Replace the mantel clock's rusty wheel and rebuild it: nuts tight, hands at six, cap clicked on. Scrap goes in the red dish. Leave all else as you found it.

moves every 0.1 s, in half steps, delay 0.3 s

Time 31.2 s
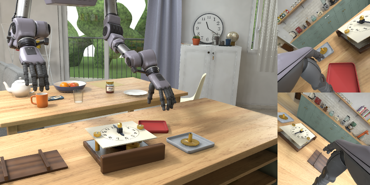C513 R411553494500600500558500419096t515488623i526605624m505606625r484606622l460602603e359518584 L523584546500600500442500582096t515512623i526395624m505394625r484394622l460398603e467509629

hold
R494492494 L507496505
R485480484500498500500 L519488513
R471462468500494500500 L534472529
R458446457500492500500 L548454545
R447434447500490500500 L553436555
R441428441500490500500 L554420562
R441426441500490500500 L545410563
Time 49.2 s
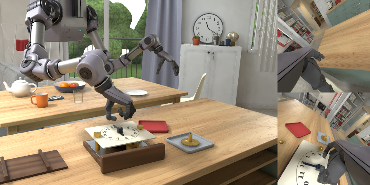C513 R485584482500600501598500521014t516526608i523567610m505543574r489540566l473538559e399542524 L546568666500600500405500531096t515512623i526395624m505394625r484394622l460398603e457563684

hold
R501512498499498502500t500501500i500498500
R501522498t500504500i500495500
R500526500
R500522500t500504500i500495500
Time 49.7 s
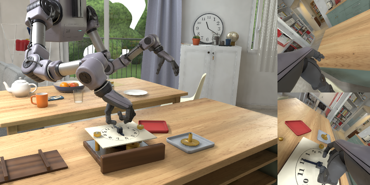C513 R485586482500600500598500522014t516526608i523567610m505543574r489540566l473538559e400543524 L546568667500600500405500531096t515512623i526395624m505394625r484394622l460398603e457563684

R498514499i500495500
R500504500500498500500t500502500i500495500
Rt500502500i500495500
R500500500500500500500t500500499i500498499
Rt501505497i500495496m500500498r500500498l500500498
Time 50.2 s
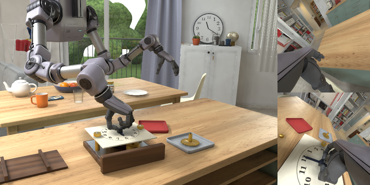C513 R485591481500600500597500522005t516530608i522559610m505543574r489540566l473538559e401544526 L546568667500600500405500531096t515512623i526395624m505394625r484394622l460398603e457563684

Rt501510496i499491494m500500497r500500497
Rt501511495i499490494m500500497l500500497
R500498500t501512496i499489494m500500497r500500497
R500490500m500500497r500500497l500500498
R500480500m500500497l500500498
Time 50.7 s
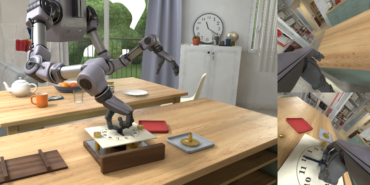C513 R485591481500600500597500523003t515532608i522557609m505543572r489540563l473538558e401544526 L546568667500600500405500531096t515512623i526395624m505394625r484394622l460398603e457563684

R500468500t502511495i499488493m500500497r500500497l500500498
R496464505
R487472525m500500497r500501497l500501498
R474492550
R460512575501500498500
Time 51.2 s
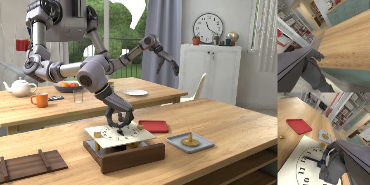C513 R485586482500600500597501523003t515532608i522557610m505543567r489540559l473538554e400542524 L546568667500600500405500531096t515512623i526395624m505394625r484394622l460398603e457563684

R453526591m500501498r500501499l500501498
R448536598
R450540599503500499500
R451544595
R451550595503500499500
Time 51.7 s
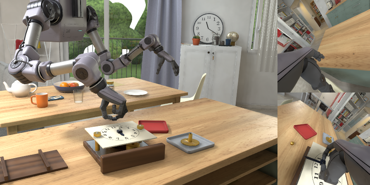C513 R477587498500600499597500523003t515532608i522557610m505544564r488542556l473539552e378546526 L546568667500600500405500531096t515512623i526395624m505394625r484394622l460398603e457563684

R452558593
R457560585
R464562570
R473562552501500498500
R485550529
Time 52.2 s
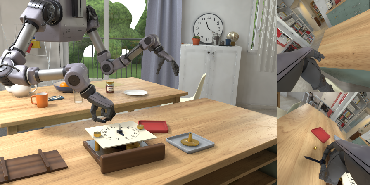C513 R464600522501600500597499522004t515532608i522557610m505544563r488542556l472539551e361552539 L546568667500600500405500531096t515512623i526395624m505394625r484394622l460398603e457563684

R494536511
R500516500
R501506498
hold
hold
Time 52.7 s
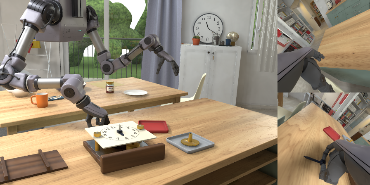C513 R459612532502600501597498522004t515532608i522557610m505544563r488542556l472539551e359558550 L546568667500600500405500531096t515512623i526395624m505394625r484394622l460398603e457563684

Rt502508497i499491495m500501500l500501500
R500500500500498500500t501503499i500497498m500501500
Rt500499500i500501500m500499500l500499500
R501500498500500500500m500499500l500499500
Rt500499500i500501500
R500500500t500499500i500501500
R500498500t500497500i500503500
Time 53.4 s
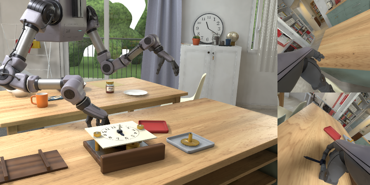C513 R459612531502600501597498523005t515531608i522559610m505544563r488542556l472539551e359558549 L546568667500600500405500531096t515512623i526395624m505394625r484394622l460398603e457563684

R500494500t500493500i501508500m500500503r500499503l500499502
R500480500m500500506r500499505l500499505
R501464498t500498500m500500506r500498506l500498505
R507454486m500500506r500499506l500499505
R515452469m500500505l500500504
R530448445m500500504r500500503
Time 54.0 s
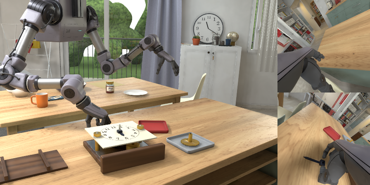C513 R459610531502600500597498523016t515524608i523567610m505544567r488541560l473538554e358556547 L546568667500600500405500531096t515512623i526395624m505394625r484394622l460398603e457563684

R540448425499502502500
R547450411
R548454407
R548458407
R549460405499500502500
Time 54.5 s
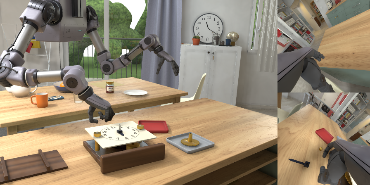C513 R466597519501600500598499522015t515525608i523567610m505544574r489540566l473538559e366549532 L546568667500600500405500531096t515512623i526395624m505394625r484394622l460398603e457563684

R551464406
R551470406
R545480414
R539492427
R524510456
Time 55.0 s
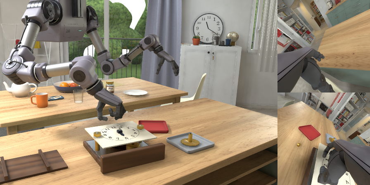C513 R479587495500600501598499522015t515525608i523567610m505544574r489540566l473538559e387545525 L546568667500600500405500531096t515512623i526395624m505394625r484394622l460398603e457563684

R509522480
R502520494
R501508498
hold
hold
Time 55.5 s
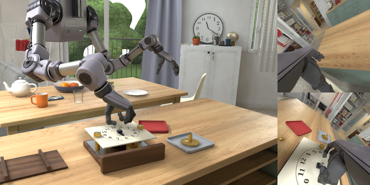C513 R485588482500600501598500522015t515525608i523567610m505544574r489540566l473538559e400543525 L546568667500600500405500531096t515512623i526395624m505394625r484394622l460398603e457563684

R498512499499500502500t501501500i500498499
R498524499t500505500i499495499
R499528502
R499522502i500495500
R500512500t500502500i499496500
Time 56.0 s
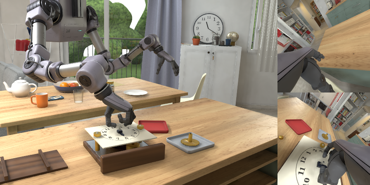C513 R485589481500600500598500522014t515526608i523566609m505544574r489540566l473538559e401544525 L546568667500600500405500531096t515512623i526395624m505394625r484394622l460398603e457563684

R501504498i500496500
Rt500502500i499496500
Rt500503500i500500501
Rt501501499i500498499
Rt501506497i499494496m500500498r500500498l500500498
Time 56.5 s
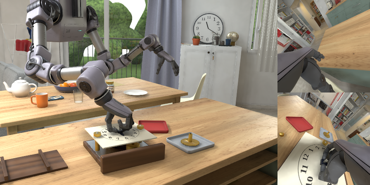C513 R485593481500600500598500522005t515531608i522559609m505544574r489540566l473538559e401544526 L546568667500600500405500531096t515512623i526395624m505394625r484394622l460398603e457563684

Rt501510496i499490494m500500497r500500497
Rt501510496m500500497l500500497
R500492500t502511496i499489494m500500497r500500497
R500482500m500500497r500500497l500500498
R500470500m500500497l500500498
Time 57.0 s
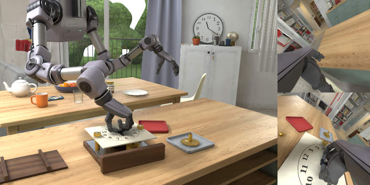C513 R485593481500600500598500522003t515532608i522558609m505544571r489540563l473538557e401544526 L546568667500600500405500531096t515512623i526395624m505394625r484394622l460398603e457563684

R500462500m500500497r500500497l500500498
R504458506
R512460515m500500497r500501497l500501498
R531468537
R549480558
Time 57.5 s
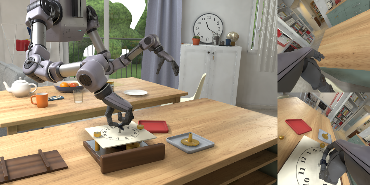C513 R485586482500600500598501522003t515532608i522558609m505544566r489540559l473538554e400543524 L546568667500600500405500531096t515512623i526395624m505394625r484394622l460398603e457563684

R564494576503500499500t502511495i499489494m500501498r500501499l500501499
R570504584
R570518584501500498500
R565532579r500501499l500501499
R562548575
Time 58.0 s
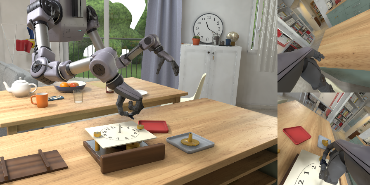C513 R498581497500600501598500522004t515532608i522558609m505545563r488542556l472539552e409548533 L546568667500600500405500531096t515512623i526395624m505394625r484394622l460398603e457563684

R557560567
R548576557501500498500
R539586546
R523588530
R512576515498500499500
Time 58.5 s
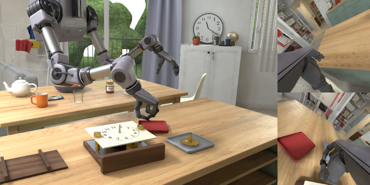C513 R513594515501600501598499522004t515532608i522558610m505545563r488543555l472540551e422554550 L546568667500600500405500531096t515512623i526395624m505394625r484394622l460398603e457563684

R502558505
R501538503
R500518500
hold
hold
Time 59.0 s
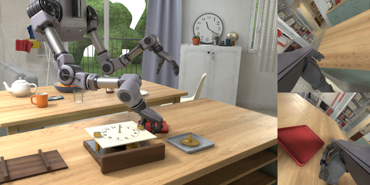C513 R516612519501600501598499522004t515532608i522558610m505545563r488543555l472540551e426554555 L546568667500600500405500531096t515512623i526395624m505394625r484394622l460398603e457563684

hold
Rt501508497i499491495
Rt501503499i500497499
Rt500499500i500501500
hold
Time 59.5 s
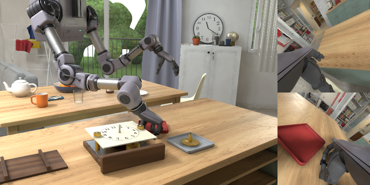C513 R516612519501600500598498522004t515532608i522558609m505545563r488543555l472540551e426554555 L546568667500600500405500531096t515512623i526395624m505394625r484394622l460398603e457563684

Rt500499500i500501500
Rt500499500i500501500
R501498498t500497500i500503500
R503496499t501493500i501509500m500499503r500499503l500499502
R502488501t501494500i501507500m500500506r500499505l500499504
R499478502t501498500m500500506r500499505l500499504
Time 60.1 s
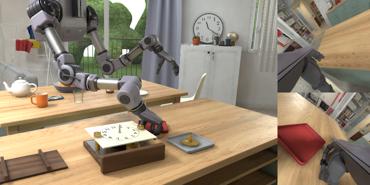C513 R516612519501600500598499522007t515530608i522560610m505545563r488543555l472540551e426554555 L546568667500600500405500531096t515512623i526395624m505394625r484394622l460398603e457563684

R500470500m500500506r500499506l500499505
R501468498m500499505r500499505l500499504
R500478500m500499504r500499504l500499504
hold
hold
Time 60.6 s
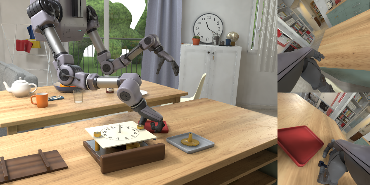C513 R517608519501600500598498522015t516525608i523567610m505544571r489541563l473539557e425555555 L546568667500600500405500531096t515512623i526395624m505394625r484394622l460398603e457563684

Rm500500501r500500501
hold
Rt500498504i500504505m500500504
Rt499488513i501516514m500505523
Rt499473516i502529515m500524542
Rt500468510i502529508m500555544
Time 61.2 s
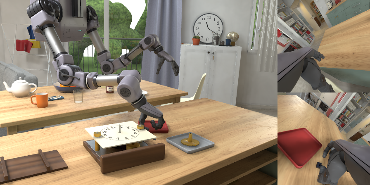C513 R516606519501600500598499522015t516525609i523568611m505543575r489540566l473538560e425555555 L546568667500600500405500531096t515512623i526395624m505394625r484394622l460398603e457563684

Rt501476502i502521500m500555526
Rt501487498
Rm500516499
Rm500506500
R500496500t500501500i500496501m500498500
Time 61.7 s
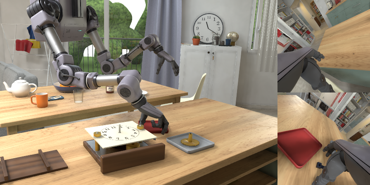C513 R516606519501600500598499522096t515490624i526605624m505600626r489540566l473538560e425555555 L546568667500600500405500531096t515512623i526395624m505394625r484394622l460398603e457563684

R500480500t500505501i499492501m500492500
R499462497500502500500t500508501i499490501m500489500
R491444490500516500500t499510501i499490500m500489500
R478436479500530500500t499510500i499490500m500489500
R466440469500546500500t500511500i499490500m500489500
